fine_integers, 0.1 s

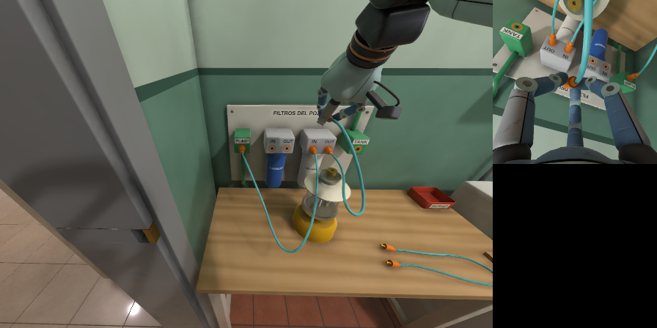R 504 35 394, 56 -4 -83, 11 99 2, 11, tips 0 -20 145, 5 8 145, -10 6 148. Base. Camera 111 213 523, 82 3 -57, 4 -100 0
50395,3504,39372,1467,25411,-110,1071,0,-1954,14523,475,766,14519,-954,647,14773,0,0,0

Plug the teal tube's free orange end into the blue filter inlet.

51313,7393,35710,329,24924,181,0,0,-486,13868,67,-244,14055,-550,-464,14355,10,6,2
